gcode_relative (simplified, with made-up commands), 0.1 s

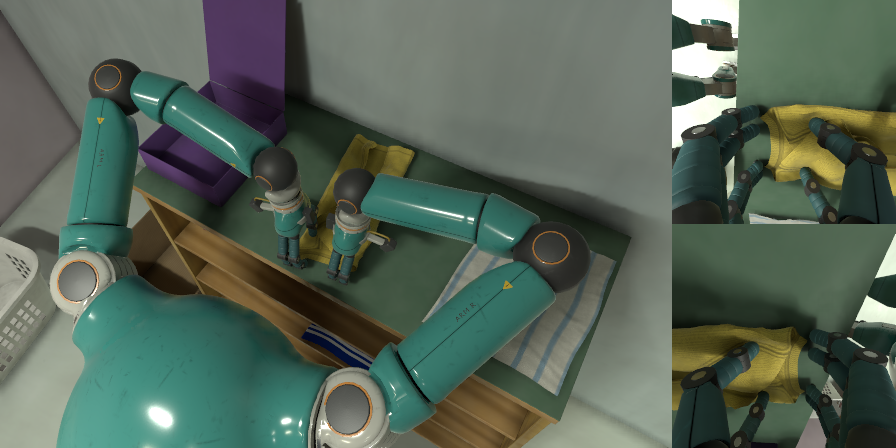R 383 -70 869, 0 11 -99, -100 -7 -1, 55, tips 0 -37 146, 12 36 147, -12 35 147. L 375 21 869, 2 -10 -99, 100 7 1, 55, tips 0 37 146, 12 -35 147, -12 -35 147. Base. Camera -59 -319 1758, 47 29 -83, 44 -90 -6

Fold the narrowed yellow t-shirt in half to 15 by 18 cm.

T1 G91 G1 X1.1 Y0.0 Z0.0 A0.0 B0.0 C0.0 S37.4
T1 M100 (thumb) 0.0 7.2 -2.0
T1 M100 (index) 0.0 -5.7 -1.5
T1 M100 (middle) 0.0 -5.5 -1.5
T2 G91 G1 X1.1 Y0.4 Z0.0 A0.0 B0.0 C0.0 S37.2
T2 M100 (thumb) 0.0 -7.4 -2.0
T2 M100 (index) 0.0 6.0 -1.5
T2 M100 (middle) 0.0 5.5 -1.5
